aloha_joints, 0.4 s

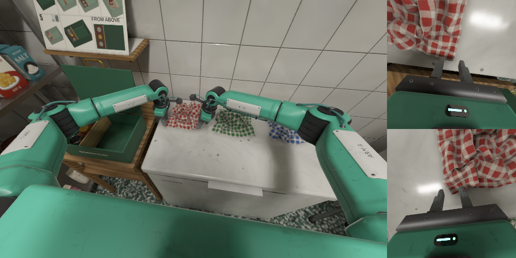R joints 75 13 -94 74 -92 61 -32, 641 60 51, 0 34 -94, 100 1 0, 37. L joints 65 41 -78 87 -108 84 -45, 635 248 47, 0 0 -100, -100 1 0, 36. Torso joints 719. Base. Head 9 52. Camera 131 13 653, 61 9 -79, 15 -99 0
[1.142, 0.710, -1.367, 1.520, -1.890, 1.474, -0.792, 0.33, 1.311, 0.231, -1.645, 1.285, -1.599, 1.071, -0.555, 0.34, 0.719, 0.000, 0.000, 0.000, 0.150, 0.901]

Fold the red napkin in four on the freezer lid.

[1.143, 0.708, -1.367, 1.518, -1.890, 1.475, -0.792, 0.33, 1.311, 0.230, -1.645, 1.281, -1.598, 1.071, -0.557, 0.34, 0.719, 0.000, 0.000, 0.000, 0.150, 0.901]
